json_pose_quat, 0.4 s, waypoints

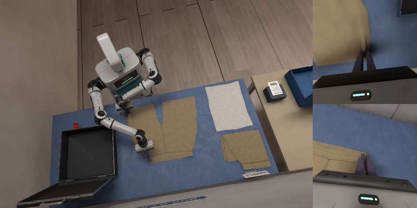R 731 -198 20, 54 -19 -82, -34 -94 0, 8. L 300 -131 15, 0 0 -100, -41 -91 0, 11. Base. Camera 987 -89 1556, -36 11 -92, 55 83 -12
{"right": {"position": [0.731, -0.198, 0.020], "rotation": [0.051, 0.939, -0.163, 0.297], "gripper": 0.008}, "left": {"position": [0.300, -0.131, 0.015], "rotation": [0.002, 0.977, -0.212, 0.000], "gripper": 0.011}, "base": [0.000, 0.000, 0.000]}

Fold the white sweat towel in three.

{"right": {"position": [0.731, -0.196, 0.031], "rotation": [0.051, 0.940, -0.154, 0.300], "gripper": 0.007}, "left": {"position": [0.302, -0.129, 0.037], "rotation": [0.001, 0.977, -0.212, -0.002], "gripper": 0.006}}
